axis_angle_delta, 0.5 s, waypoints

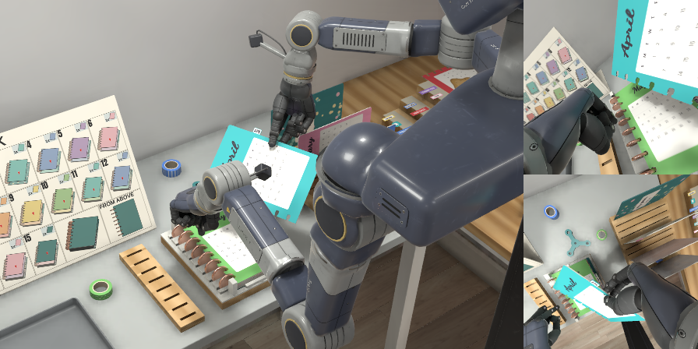R 566 -20 1028, -33 67 -66, 31 -59 -75, 0, tips 15 41 124, 24 52 125, 5 52 125, -10 43 56, -22 41 51. L 537 177 907, 0 0 -100, -100 1 0, 0, tips 21 -44 80, 17 -48 125, 6 -44 75, -10 -40 66, -22 -38 60. Base. Camera -526 851 2049, 62 -48 -62, -59 -81 3

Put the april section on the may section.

right position: -3.2 5.1 -10.2; rotation: 0.61 0.16 -0.77 34.1; thumb: 0.1 1.7 -0.7; index: -0.3 -0.8 -0.3; middle: 0.0 -0.8 -0.5; ring: 0.0 -0.1 0.1; little: 0.0 0.0 0.0
left position: 0.0 -0.1 0.0; thumb: 0.0 0.0 0.0; index: -0.1 -0.1 0.0; middle: 0.0 0.0 0.0; ring: 0.0 0.0 0.0; little: 0.0 -0.1 0.0
base: 0.0 0.0 0.0
